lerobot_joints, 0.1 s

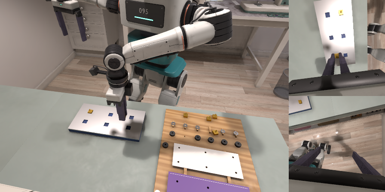R joints 118 79 -88 128 -66 110 -127, 299 -329 230, 0 0 -100, 0 -100 0, 128. L joints 104 23 -113 83 -74 76 -15, 515 121 78, -1 0 -100, -94 -35 1, 17. Torso joints 318. Base. Camera 857 422 587, -64 -38 -67, -51 86 0
{"right_j1.pos": 118.4, "right_j2.pos": 79.5, "right_j3.pos": -87.9, "right_j4.pos": 128.4, "right_j5.pos": -66.4, "right_j6.pos": 109.7, "right_j7.pos": -126.8, "right_grip.pos": 100, "left_j1.pos": 104.5, "left_j2.pos": 23.5, "left_j3.pos": -112.9, "left_j4.pos": 83.0, "left_j5.pos": -73.8, "left_j6.pos": 75.7, "left_j7.pos": -14.7, "left_grip.pos": 13, "t1.pos": 318.2, "forward.pos": 0.0, "left.pos": 0.0, "turn_left.pos": 0.0}

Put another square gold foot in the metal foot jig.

{"right_j1.pos": 118.4, "right_j2.pos": 79.5, "right_j3.pos": -87.9, "right_j4.pos": 128.3, "right_j5.pos": -66.3, "right_j6.pos": 109.7, "right_j7.pos": -126.8, "right_grip.pos": 100, "left_j1.pos": 101.5, "left_j2.pos": 15.1, "left_j3.pos": -111.4, "left_j4.pos": 72.1, "left_j5.pos": -73.2, "left_j6.pos": 76.4, "left_j7.pos": -16.5, "left_grip.pos": 0, "t1.pos": 318.1, "forward.pos": 0.0, "left.pos": 0.0, "turn_left.pos": 0.0}
